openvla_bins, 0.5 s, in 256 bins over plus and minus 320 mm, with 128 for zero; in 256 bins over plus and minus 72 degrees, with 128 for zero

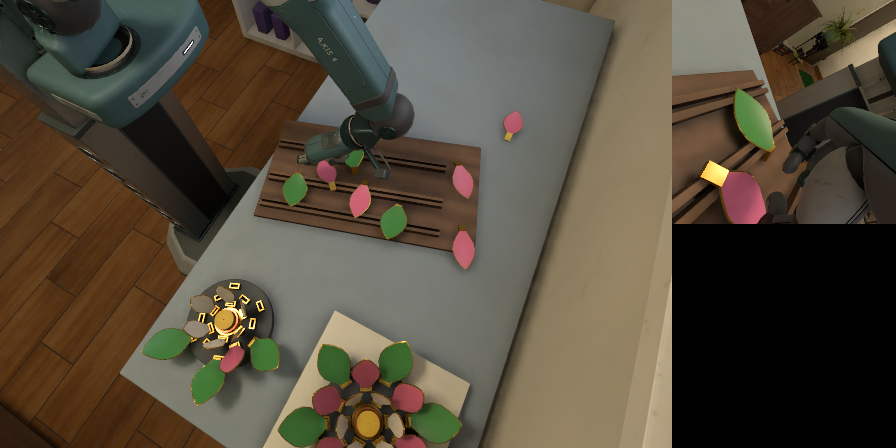R -30 -139 767, -5 12 99, -100 3 -6, 12, tips 17 28 107, 18 66 108, 6 44 74. Base. Camera 710, -4 -39 -92

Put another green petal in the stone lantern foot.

106 129 128 137 124 128 32 128 128 128 128 128 128 128 128 128 128 128 128
